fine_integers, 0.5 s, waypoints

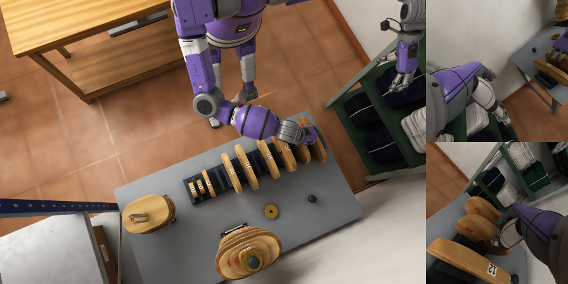R 484 135 116, 26 3 -97, -12 99 0, 13, tips 15 34 123, 23 62 125, 6 62 124, -10 40 63. L 366 428 323, 0 0 -100, -100 0 0, 96, tips 15 12 123, 21 -106 124, 4 -106 125, -13 -107 122. Base. Camera 630 -283 1187, -23 6 -97, 28 96 0
48356,13480,11598,-1715,28757,241,1254,1473,3414,12341,2318,6162,12510,601,6175,12447,-1016,4046,6317,36579,42784,32269,22203,-22216,12,9600,1505,1203,12307,2108,-10568,12423,399,-10623,12529,-1253,-10689,12155,0,0,0

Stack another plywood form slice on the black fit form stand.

48356,13379,21650,-1931,28752,14,24,1778,5689,11436,2170,5045,12126,535,5120,11969,-1017,4193,5725,36552,42788,32282,22203,-22217,14,9600,1505,1203,12307,2108,-10567,12423,399,-10620,12530,-1253,-10690,12154,1,-2,0
